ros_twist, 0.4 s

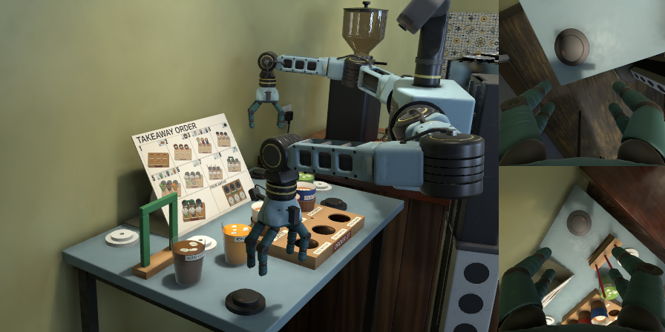R 530 -470 209, -1 2 -100, -95 -30 0, 84, tips 19 -50 131, 19 50 131, -19 50 131, -19 -50 131. L 331 386 131, 0 0 -100, -64 -77 0, 85, tips 19 51 131, 19 -50 131, -19 -51 131, -19 50 131. Base. Camera 192 1308 612, 21 -93 -30, -97 -23 4

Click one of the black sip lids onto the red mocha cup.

right_twist: {linear: {x: 0.018, y: -0.031, z: -0.157}, angular: {x: 0.00, y: 0.00, z: 0.00}}
right_gripper: {position: 0.084}
right_thumb: {thumb_x: 0.000, thumb_y: 0.000, thumb_z: 0.000}
right_index: {index_x: 0.000, index_y: 0.000, index_z: 0.000}
right_middle: {middle_x: 0.000, middle_y: 0.000, middle_z: 0.000}
right_ring: {ring_x: 0.000, ring_y: 0.000, ring_z: 0.000}
left_twist: {linear: {x: 0.000, y: -0.001, z: 0.000}, angular: {x: 0.00, y: 0.00, z: 0.00}}
left_gripper: {position: 0.085}
left_thumb: {thumb_x: 0.000, thumb_y: 0.000, thumb_z: 0.000}
left_index: {index_x: 0.000, index_y: 0.000, index_z: 0.000}
left_middle: {middle_x: 0.000, middle_y: 0.000, middle_z: 0.000}
left_ring: {ring_x: 0.000, ring_y: 0.000, ring_z: 0.000}
cmd_vel: {linear: {x: 0.000, y: 0.000}, angular: {z: 0.000}}
